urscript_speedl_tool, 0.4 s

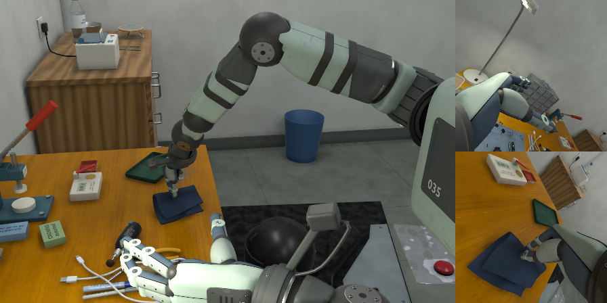R -132 589 987, 3 100 -8, -43 8 90, 0, tips 12 31 106, 14 46 106, 5 37 58, -9 34 51. L -55 294 406, -45 -3 89, 89 -4 45, 81, tips 13 10 103, 18 -89 104, 3 -89 105, -11 -90 102. Camera 628, 0 44 90, 100 0 0

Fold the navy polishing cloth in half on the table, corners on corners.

speedl(in_tool([0.000, 0.033, -0.097, -0.37, -0.01, 0.15]), a=5) # right
rq_move(255) # right
set_thumb([0.000, 0.000, 0.000]) # right
set_index([0.000, 0.000, 0.000]) # right
set_middle([0.000, 0.000, 0.000]) # right
set_ring([0.000, 0.000, 0.000]) # right
speedl(in_tool([0.000, 0.000, -0.001, 0.00, 0.00, 0.00]), a=5) # left
rq_move(0) # left
set_thumb([0.000, 0.000, 0.000]) # left
set_index([0.000, 0.000, 0.000]) # left
set_middle([0.000, 0.000, 0.000]) # left
set_ring([0.000, 0.000, 0.000]) # left
